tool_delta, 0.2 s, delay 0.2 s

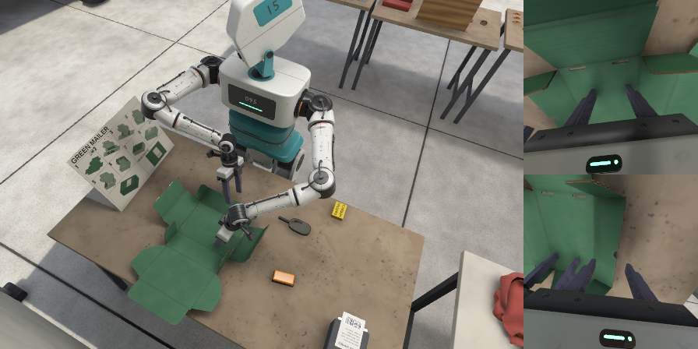R -70 1150 747, 8 96 -28, 50 21 84, 70. L -108 1202 582, -27 95 14, -47 0 -88, 70. Base. Camera 1220, 3 80 60, 100 -4 0

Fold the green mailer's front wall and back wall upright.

R501497525500500500500 L501500507499500500499 B500500500
